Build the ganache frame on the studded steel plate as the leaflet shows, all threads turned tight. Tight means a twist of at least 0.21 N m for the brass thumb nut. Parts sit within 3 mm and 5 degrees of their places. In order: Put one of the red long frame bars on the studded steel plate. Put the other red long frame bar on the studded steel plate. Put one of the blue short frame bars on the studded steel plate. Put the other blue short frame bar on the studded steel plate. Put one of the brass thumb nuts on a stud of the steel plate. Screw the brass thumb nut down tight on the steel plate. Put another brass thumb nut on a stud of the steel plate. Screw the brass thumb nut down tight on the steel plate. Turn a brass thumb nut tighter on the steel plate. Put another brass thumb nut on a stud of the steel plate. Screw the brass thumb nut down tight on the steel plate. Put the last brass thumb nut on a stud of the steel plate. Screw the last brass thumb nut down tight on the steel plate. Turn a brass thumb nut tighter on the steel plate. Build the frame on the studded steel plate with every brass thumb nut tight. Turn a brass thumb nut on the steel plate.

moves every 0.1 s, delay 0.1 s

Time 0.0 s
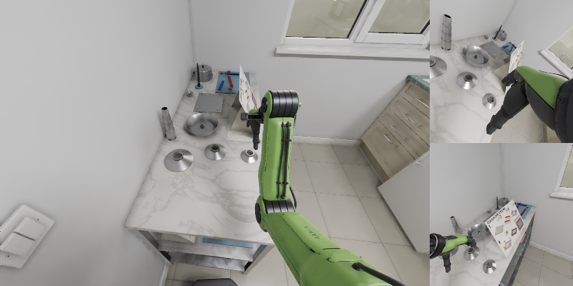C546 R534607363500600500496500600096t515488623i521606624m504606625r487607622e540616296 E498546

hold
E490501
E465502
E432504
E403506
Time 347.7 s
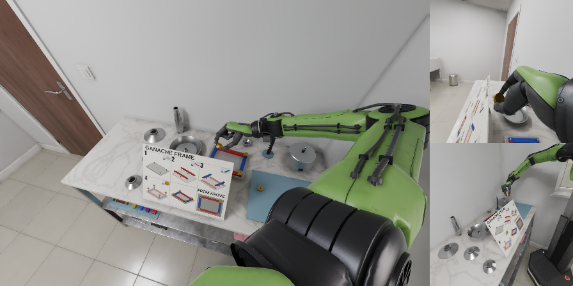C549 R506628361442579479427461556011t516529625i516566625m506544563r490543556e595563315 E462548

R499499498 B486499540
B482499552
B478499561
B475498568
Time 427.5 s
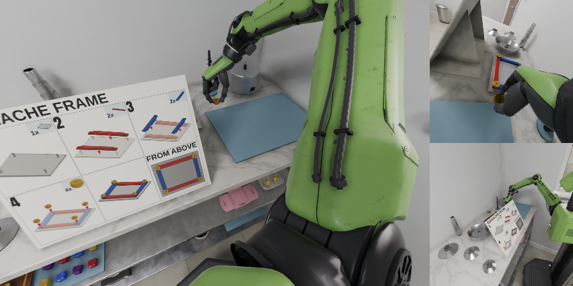C549 R501586377508598483400508498012t515528624i515565625m507545563r490542556e550510330 E462548

R498499499 B500500568
Rt502513497r500501500 B500500572
B500500572
B500500569
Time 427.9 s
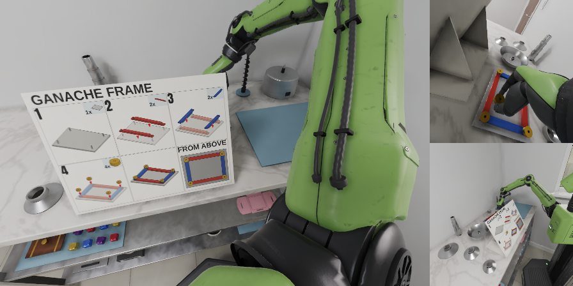C549 R500586377508598483400508498012t515528624i515565625m507545563r490543556e550509330 E462548

B500500564
B500500555
R501500500 B500500543
B500500529
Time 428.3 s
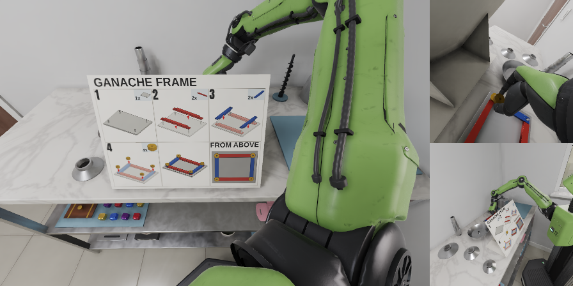C549 R500586377508598483400508498012t515528624i515565625m507545563r490543556e550509330 E462548

B500500514
R502499500
hold
hold
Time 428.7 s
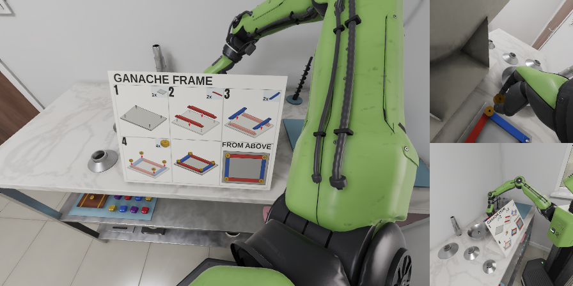C549 R501586377508598483400508498012t515528624i515565625m507545563r490543556e550510330 E462548

R499500500
hold
hold
R501502506501504500500
R502504514502508500500
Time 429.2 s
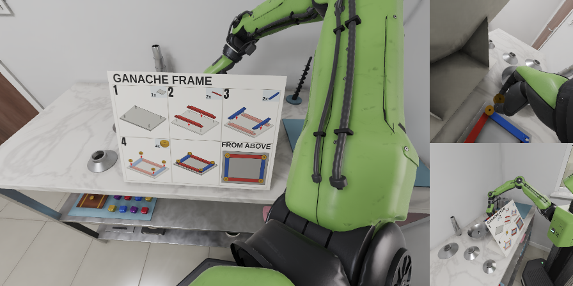C549 R501586377508598483400508498012t515528624i515565625m507545563r490543556e550510330 E462548

R504506522503512500500
R506507527504515501500
R508508529505516501500
R510507530505516501500
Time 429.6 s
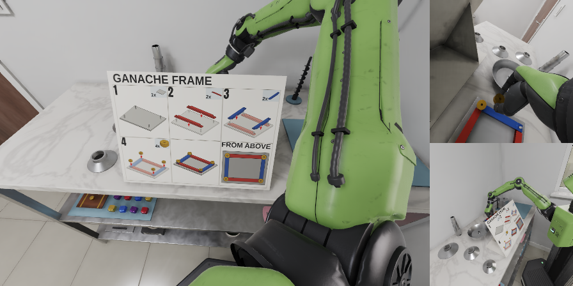C549 R502589386505599486401507515012t515528624i515565625m507545563r490543556e551512331 E462548

R509505530505516501500
R508503530506516501500
R508501531506516501500
R508502529505516500500
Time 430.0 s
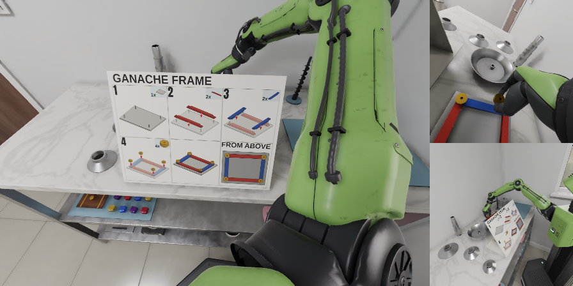C549 R506591399501600493408503539012t515528624i515565625m507545563r490543556e552516333 E462548

R505505524504514500500
R503510517504511500500
R501513509503507500500
R501513503502504499500
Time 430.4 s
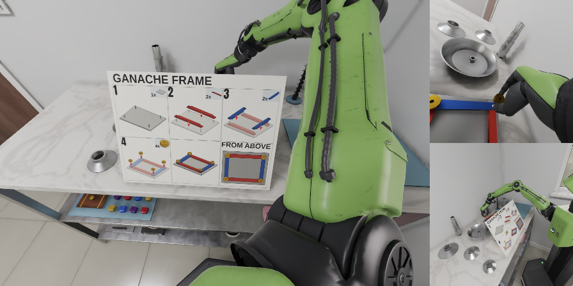C549 R509593410499600499418500557012t515528624i515565625m507545563r490543556e551518335 E462548

R500508500
R500503500500501500500
hold
hold
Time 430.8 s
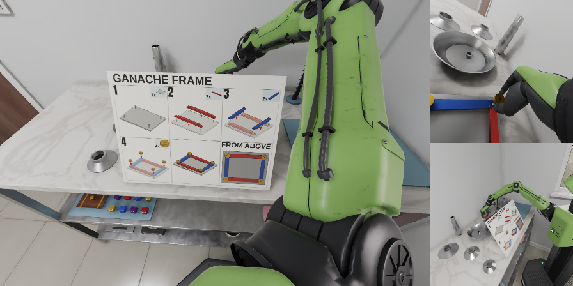C549 R509597410500600500420500560012t515528624i515565625m507545563r490543556e550519335 E462548

R500503500500501500500
R500506500500502500500
R500507500500502500500
R500506500500502500500
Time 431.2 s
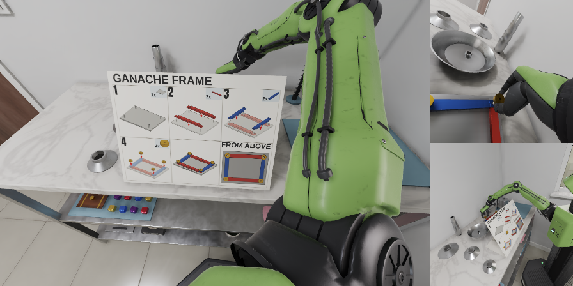C549 R509599411500600500421500562012t515528624i515565625m507545563r490543556e550520335 E462548

R500505500
R500502500500501500500
hold
R500500500
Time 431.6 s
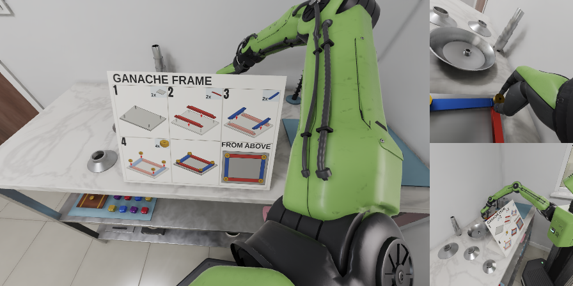C549 R509601411500600500423500564012t515528624i515565625m507545563r490543556e550520336 E462548

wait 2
R499500500
R499501500
R500501500500501500500
R500501500
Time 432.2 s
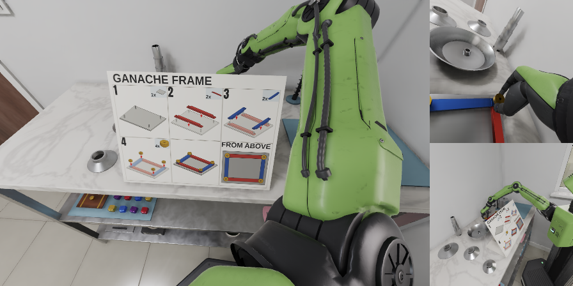C549 R509601411500600500423500564012t515528624i515565625m507545563r490543556e550521336 E462548

R500502500
R500502500
R500502500500501500500
R500502500
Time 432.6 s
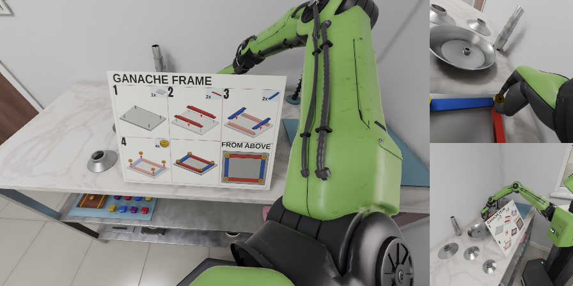C549 R509602411500600500424500565012t515528624i515565625m507545563r490543556e550521336 E462548

R500502500500501500500
hold
R499501500
hold
